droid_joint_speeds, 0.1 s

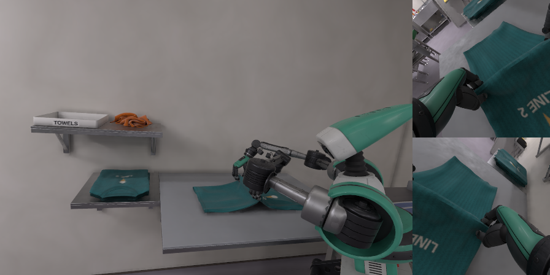R joints 100 57 -79 80 102 -72 -23, 607 -277 890, -15 -4 -99, 69 71 -13, 3, tips 16 41 122, 19 60 125, 5 60 124, -13 57 122, -28 58 109. L joints 113 -4 -91 90 74 -107 137, 452 -130 891, -2 -16 -99, -72 -69 13, 3, tips 17 -40 122, 22 -59 125, 4 -58 125, -12 -54 122, -28 -56 109. Torso joints 153. Base. Camera 137 896 1354, 52 -83 -19, -84 -54 9

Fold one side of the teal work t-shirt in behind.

[0.22, -0.22, -0.01, -0.26, 0.00, -0.41, 0.01, 1.00, 0.000, 0.000, 0.000, 0.000, 0.000, 0.000, 0.000, 0.000, 0.000, 0.000, 0.000, 0.000, 0.000, 0.000, 0.000, 0.31, 0.12, 0.00, -0.03, 0.42, 0.20, -0.13, 1.00, 0.000, 0.000, 0.000, 0.000, 0.000, 0.000, 0.000, 0.000, 0.000, 0.000, 0.000, 0.000, 0.000, 0.000, 0.000, 0.010, 0.000, 0.000, 0.00]
